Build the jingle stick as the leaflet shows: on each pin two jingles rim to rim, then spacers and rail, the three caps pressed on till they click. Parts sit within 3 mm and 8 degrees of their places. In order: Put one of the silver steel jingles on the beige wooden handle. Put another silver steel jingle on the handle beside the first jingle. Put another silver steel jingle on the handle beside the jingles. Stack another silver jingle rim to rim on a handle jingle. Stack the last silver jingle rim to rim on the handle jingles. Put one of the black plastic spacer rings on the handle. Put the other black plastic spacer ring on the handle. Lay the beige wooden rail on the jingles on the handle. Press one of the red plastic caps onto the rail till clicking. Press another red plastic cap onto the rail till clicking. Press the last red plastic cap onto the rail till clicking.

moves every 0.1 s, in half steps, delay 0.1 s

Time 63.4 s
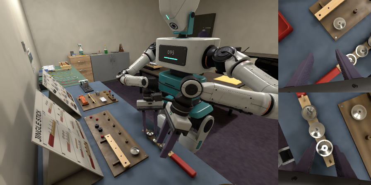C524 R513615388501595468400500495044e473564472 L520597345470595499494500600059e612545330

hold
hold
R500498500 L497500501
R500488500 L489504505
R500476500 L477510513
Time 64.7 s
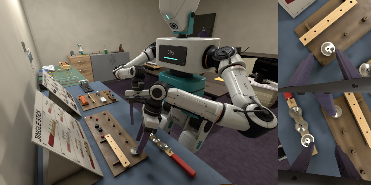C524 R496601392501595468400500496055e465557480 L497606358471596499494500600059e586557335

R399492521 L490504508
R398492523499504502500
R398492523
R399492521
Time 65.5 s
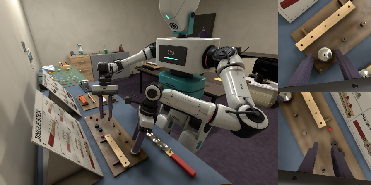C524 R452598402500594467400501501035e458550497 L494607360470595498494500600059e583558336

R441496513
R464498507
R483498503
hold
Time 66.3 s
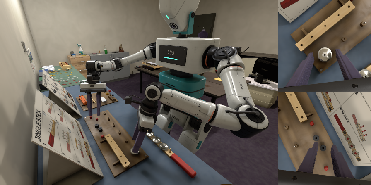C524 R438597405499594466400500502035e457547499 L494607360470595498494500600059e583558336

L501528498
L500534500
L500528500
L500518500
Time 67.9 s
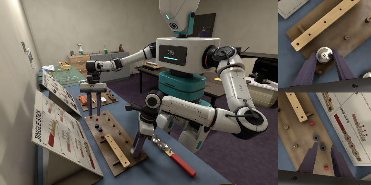C524 R438597405499594466400500502035e457548499 L494615360470595498494500600044e584561337

R500522500 L500478500
R500536500 L503462499
R500542500 L506452502500502500500
R500536500 L523458506500510500500
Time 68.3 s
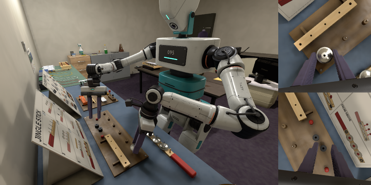C524 R438603405499594466400500502035e458549499 L494609360470595498495500600044e584560336

R500522500 L542472509500518500500
R502510501 L562486512500526500500
L575498517501532498500
L583504517501536498500
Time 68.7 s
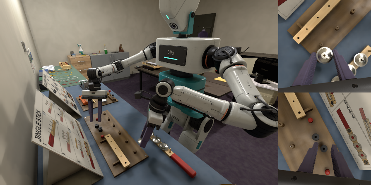C524 R438607405499594466400500502035e458552499 L505603362470595502510501599044e591556333

L583504517501536498500
L575504517501532498500
L565504515501528498500
L547502510501520498500
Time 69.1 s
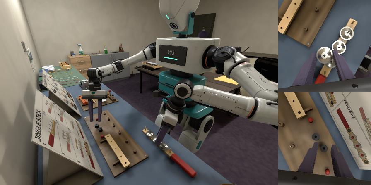C524 R438607405499594466400500502035e458552500 L522604366472595510535500594044e608550331

L530502506500512500500
L512502503500506500500
L504500501
L500500500
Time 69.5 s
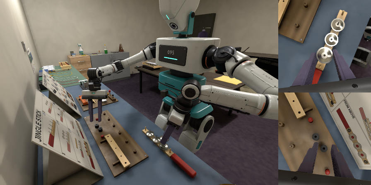C524 R438607405499594466400500502035e458552500 L527605367473595513543500590044e616546331

hold
R500502500
R498506499 L500504500
R500512500 L500510500
R500520500 L500518500
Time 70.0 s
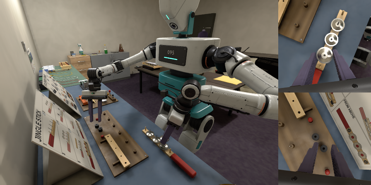C524 R438607405499594466400500502035e458552499 L527605367473595512542500591044e616546331

R500528500 L501522498
R500528500 L500520500
R500526500 L500520500
R501518498 L500522500
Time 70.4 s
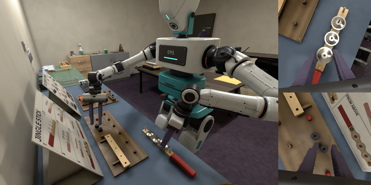C524 R438613405499594467400500502035e459554499 L527609367473595513542500591044e616547332

R500510500500502500478 L500524500
R500504500 L500520500
L500514500
L501508498
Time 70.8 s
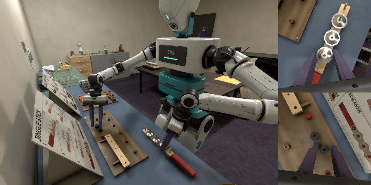C524 R438615405499594466400500503035e460555499 L527614367473595513542500591044e616549332

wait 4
R500500500500500500490
hold
hold
R500488500 L500500500500500500512
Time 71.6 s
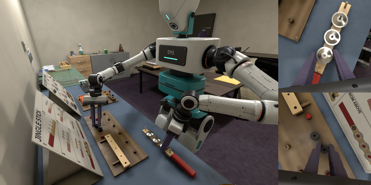C524 R438615405499594466400500503020e460555499 L528615367473595513542500591044e616549333

R500476500 L500498500
R503458499500498500500 L500488500
R510448499 L497476501
R533456498500496500500 L494458498
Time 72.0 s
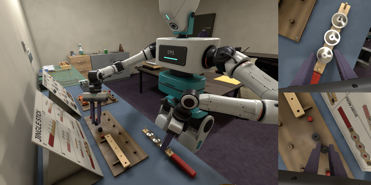C524 R438609404499594466400500502020e459553500 L527613367473595513542500591056e616549332

R558470496500492500500 L487446498500496500500
R583486495501488498500 L463448494501490503500
R600496495501486498500 L436456491503486507479
R608500493501484498500 L418468489503482507500e433516496
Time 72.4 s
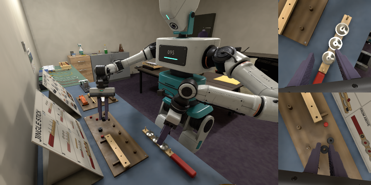C524 R452603404501594466400500495020e458552500 L522602366470595511538501593056e612548331

R608500493498484499500 L415474487503482507500
R609502496499484497500 L435482490501486506500
R609502496501484498500 L461490493502490504500
R608500493500484500500 L483494496
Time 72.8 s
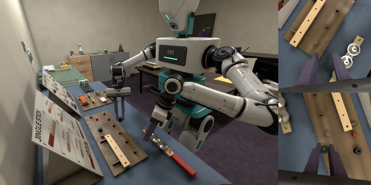C524 R476603403505594466401500484020e460555499 L506597364466593510527500596035e598551331

R607500492500486500500 L494498498
R600500495501486498500 L499500502499500502500
R590500495501488498500e517520461 L500502500
R565500496501490498500
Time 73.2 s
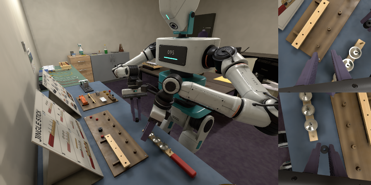C524 R499603401509594468404500473020e462558491 L505597364465593510526500597035e597552331

R540498498
R517498499
hold
hold
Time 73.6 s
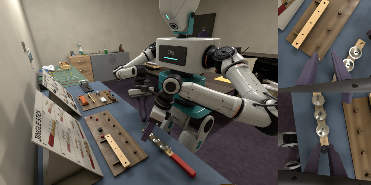C524 R506603401510594468405500470020e464560486 L505597364465593510526500597035e597552331

hold
R502504494
R503508488
R506512480
R507514476
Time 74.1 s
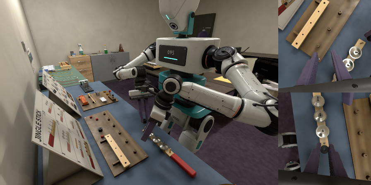C524 R507604399510594468405500470020e465560485 L505597364465593509526500597035e597552331

R506516480
R505518489497498501500
R501520496
R500522500500500500500
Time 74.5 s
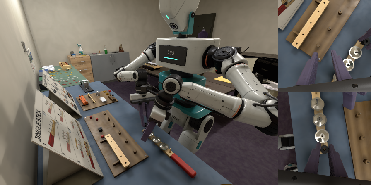C524 R508608396510594468405500469020e467562482 L505597363465593509526500597035e597552331

R500524500
R501524498
R500520500
R499514502
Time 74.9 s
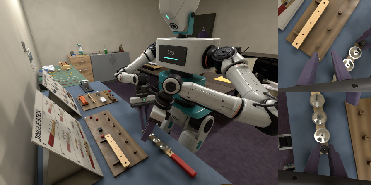C524 R508613395510594468405500469020e468564483 L505597364465593510526500597035e597552331

R500508500
hold
R500500500
hold
R500500500500500500512
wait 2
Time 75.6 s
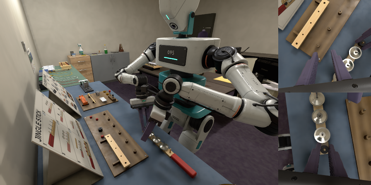C524 R508614396510594468405500469020e468564483 L505597364465593510526500597035e597552331

hold
R500498500
R500488500
R498476499
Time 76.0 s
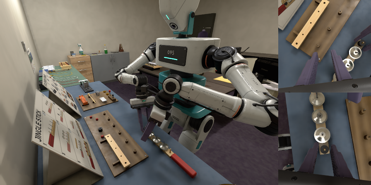C524 R508614396510594468405500469032e468564483 L505597364465593510526500597035e597552331

R494460501500502500500
R488450507500504500500 L499500502
R464456514500512500500 L487502508
R439470527500520500496 L469504518
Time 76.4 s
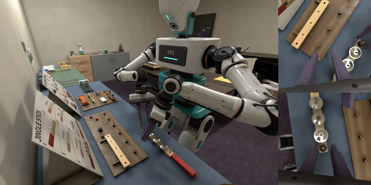C524 R507606396510594467404500471032e466561483 L505597364465593510526500597035e597552331

R416482535500526500500 L444508530
R403490541503532499500 L425512541
R400494541503534499500 L417514548
R399494543500534500500 L413514550
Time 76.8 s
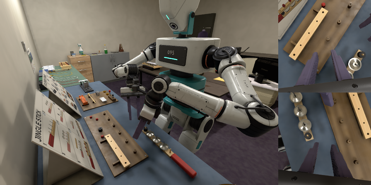C524 R490601403504594467401500490032e462558494 L493599370465593510526500597035e584556334

R399492543500532500500 L413512550
R399492543502532501500 L412512549
R399492543502534501500 L412514549
R401492544500534500500 L412514549
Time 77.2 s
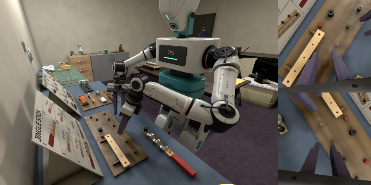C524 R468600412496594467401501515028e460554507 L475602381465593510526500597035e564558343

R401492544500534500500 L412512549
R402494543502532501500 L415514549
R406494540502530501500 L420512545
R418494537502526501500 L430510540
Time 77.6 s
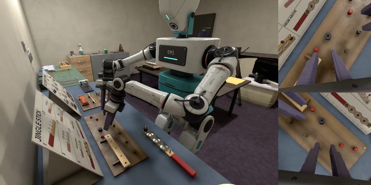C524 R446598422488595470408501539028e459551516 L456605392465593510526500597035e546556355

R441494528501520503500 L448506528
R463496516499512502500 L468504515
R484498506500506500500 L485502504
hold
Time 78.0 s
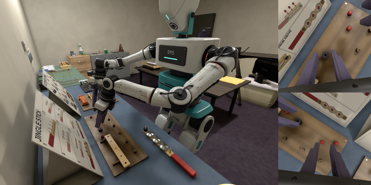C524 R432597428483594472415501553028e459549519 L444607398465593509526500597035e537554365

R500500500
R500500500
hold
L500506500
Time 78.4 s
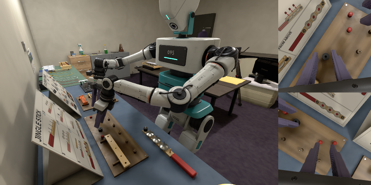C524 R432597428483595472415501553028e459549519 L444607398465593509526500597035e537554365

L500512500
L500520500
L502528501
L502530501
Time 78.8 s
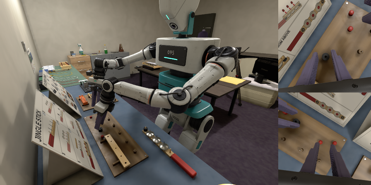C524 R432597428483595472415501553028e459549519 L444610398465593509526500597035e538555366

L500526500
L500518500
L500510500
L500504500
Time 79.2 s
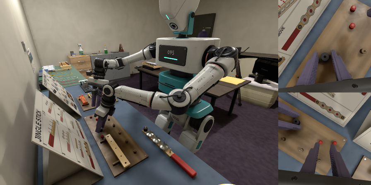C524 R432597428483595472415501553028e459549519 L444615398465593510526500597035e538557366

L500502500
L500500500500500500478
L500500500
hold
hold
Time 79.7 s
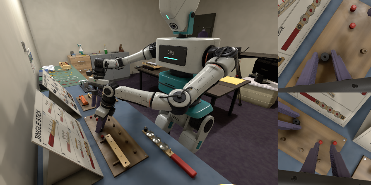C524 R432597428483595472415501553028e459549519 L444615398465593510526500597034e538557367

hold
hold
hold
L500500500500500500490
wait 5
L500490500
L500476500
L504458498
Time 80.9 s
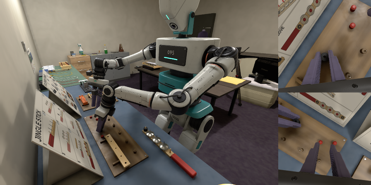C524 R432597428483595472415501553028e459549519 L444615398465593510526500597020e538557366

L511450495
L528456487500504500500
L552470477500508500500
L574484465501510498500e557518444
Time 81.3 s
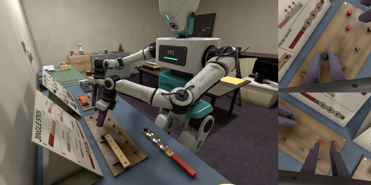C524 R432597428483595472415501553028e459549519 L447605397464593510527500596020e540554362

L590496459501512498500
L597502456501514498500
L597502456499514497500
L598502457499514497500
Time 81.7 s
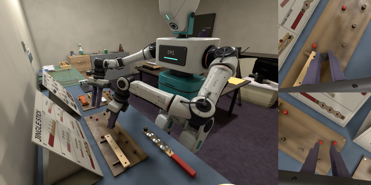C524 R432597428483595472415501553028e459549519 L465603389464593513535501594020e555558349

L598502457501514498500
L598502455501514498500
L598502455501514498500
L597502456501514498500
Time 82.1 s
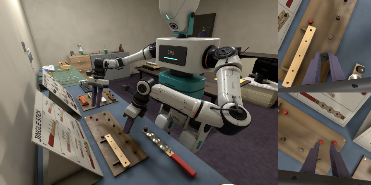C524 R432597428483595472415501553028e459549519 L486603379466593516544501590020e575558338

L597502456499514497500
L597502456499514497500
L598502455501514498500
L598500455501514498500
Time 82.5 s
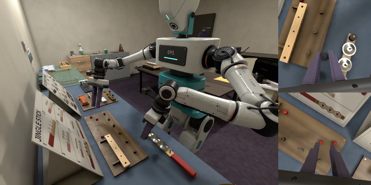C524 R432597428483595472415501553028e459549519 L507603369468593519553501585020e598553331

L597500456501512498500
L589500461501512498500
L579500464500512500500
L557500473500508500500
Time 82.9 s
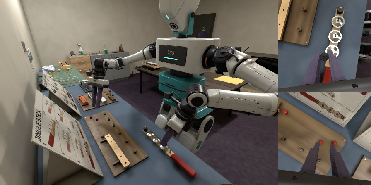C524 R432597428483595472415501553028e459549519 L528603360471593522561500579020e622540331

L534500485501504498500
L514500493
hold
hold
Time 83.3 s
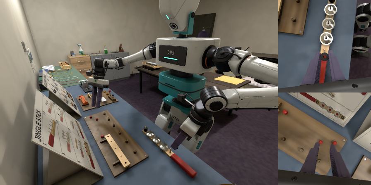C524 R432597428483595472415501553028e459549519 L537603356472593524564500577020e630532333

hold
L498504503
L492508509
L484512513
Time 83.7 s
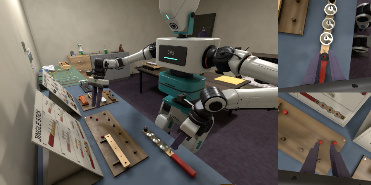C524 R432597428483595472415501553028e459549519 L536604356472593524564500577020e630533333

L480516516
L484518513
L490518508
L496518502499500502500
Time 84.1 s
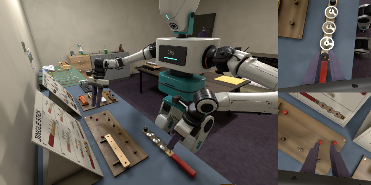C524 R432597428483595472415501553028e459549519 L533607359472593524564500577020e626538332

L500520500
L503524499
L500526500
L500520500
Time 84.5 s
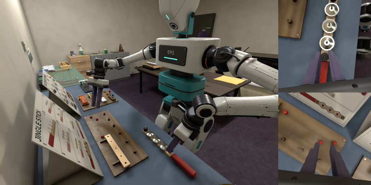C524 R432597428483595472415501553028e459549519 L533612359472593524564500577020e625539333

L500512500
L500506500
hold
hold
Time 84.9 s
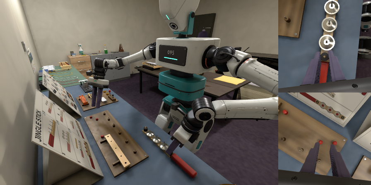C524 R432597428483595472415501553028e459549519 L532615360472593523564500577020e625540333

hold
L500500500500500500512
hold
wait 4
L500494500
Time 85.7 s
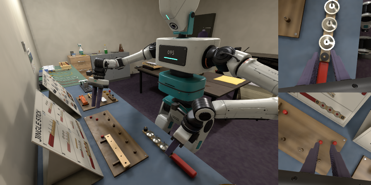C524 R432597428483595472415501553028e459549519 L532615360472593523564500577032e625540333

L500486500
L498472499
L496458499
L483456501500502500500
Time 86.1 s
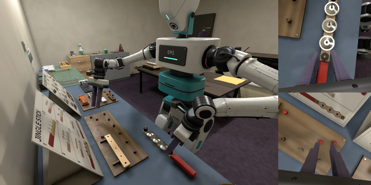C524 R432597428483595472415501553028e459549519 L532611359471593523564500577032e625539333

L462466503499506497500
L437482504499508497511
L417496505498510499500
L407504505498512499500
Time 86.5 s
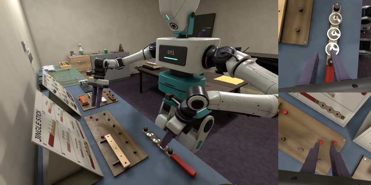C524 R432597428483595472415500553028e459549519 L524604360473593524567500574032e616544331

L405504506498514499500
L403504505497512501500
L403504505497512501500
L403506505497512501500
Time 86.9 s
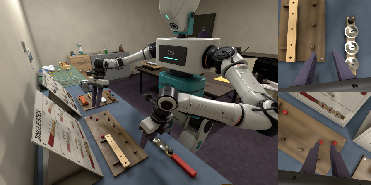C524 R432597428483595472415500553028e459549519 L504605361477594526574500568043e593553332

L403506505497512501500
L408504504497512501500
L418504503499510502500
L436504503499508502500
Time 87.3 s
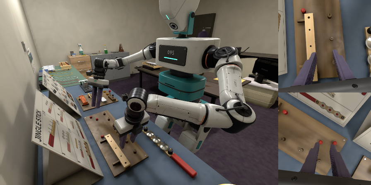C524 R432597428483595472415500553028e459549519 L483606362480594527580499560043e570554337

L457502500
L477500499499502502500
hold
hold
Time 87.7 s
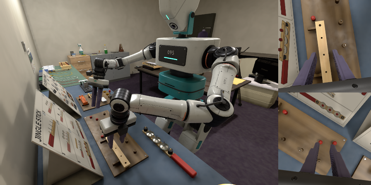C524 R432597428483595472415500553028e459549519 L473606363482594528583500556043e560552342

hold
L500506500
L498512499
L498522499
